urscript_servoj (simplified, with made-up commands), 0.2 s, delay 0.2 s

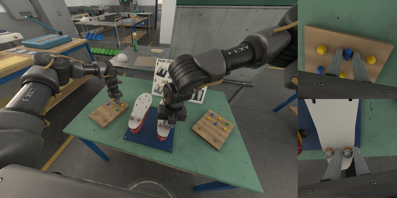R joints 117 4 -107 121 -64 16 22, 390 -38 171, 0 0 -100, 7 -100 0, 24. L joints 97 30 -124 71 -63 16 -73, 616 339 31, 0 0 -100, -44 -90 0, 21. Torso joints 675. Base. Camera 131 13 594, 70 12 -71, 16 -99 0
right: servoj([2.0395, 0.0765, -1.8635, 2.1134, -1.1123, 0.2761, 0.3911])
right: rq_move(199)
left: servoj([1.7005, 0.5157, -2.1646, 1.2418, -1.0959, 0.2717, -1.2726])
left: rq_move(206)
set_torso([0.675])
set_base([0.000, 0.000, 0.0000])

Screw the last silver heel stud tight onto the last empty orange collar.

right: servoj([2.0649, 0.0675, -1.8967, 2.1172, -1.0723, 0.2766, -0.6067])
